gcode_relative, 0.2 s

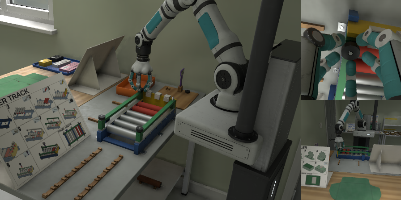R 593 -175 121, -1 0 -100, -84 55 0, 37, tips 0 -27 147, 25 -8 147, 15 22 147, -15 21 146, -25 -8 146. Base. Camera -289 1046 756, 51 -75 -42, -81 -58 7

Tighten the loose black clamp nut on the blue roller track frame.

G91 G1 X0.0 Y-0.4 Z-0.6 A0.0 B0.0 C1.0 S37.2
